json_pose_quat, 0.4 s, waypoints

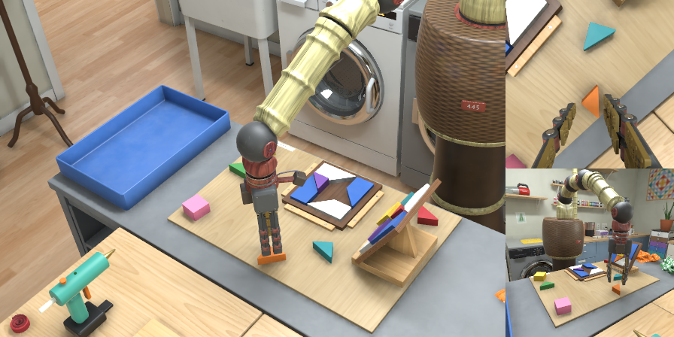R 763 -361 73, 0 0 -100, 87 50 0, 47. Camera 1734 113 1194, -68 -35 -64, -37 92 -10
{"arm": {"position": [0.763, -0.361, 0.073], "rotation": [0.001, -0.501, -0.865, -0.001], "gripper": 0.047}}

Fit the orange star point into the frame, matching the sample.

{"arm": {"position": [0.764, -0.362, 0.046]}}
